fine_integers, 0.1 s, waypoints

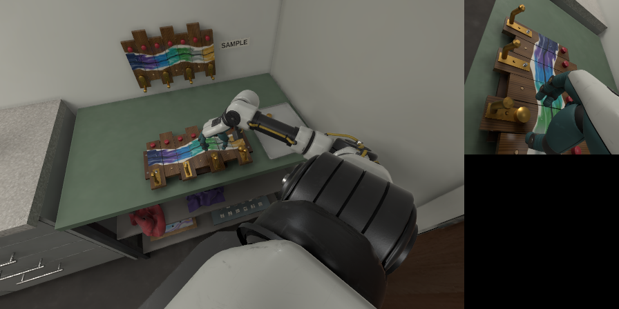R 405 -362 85, 0 0 -100, 77 63 0, 49, tips 14 15 124, 24 80 125, 6 77 125, -10 42 60, -22 40 55. Base. Head -48 54. Camera 40 -59 685, 40 -43 -81, -74 -67 0
40536,-36235,8490,13421,28378,-38,4853,1430,1497,12424,2421,7966,12523,616,7733,12546,-1011,4193,5995,-2201,4022,5512,0,0,0,-8303,9413

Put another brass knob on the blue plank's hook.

42240,-40314,9164,15010,27574,-24,4854,1449,1508,12504,2397,7836,12575,640,7761,12542,-1017,4058,6482,-2120,3941,5781,19,-9,-1,-8200,9413
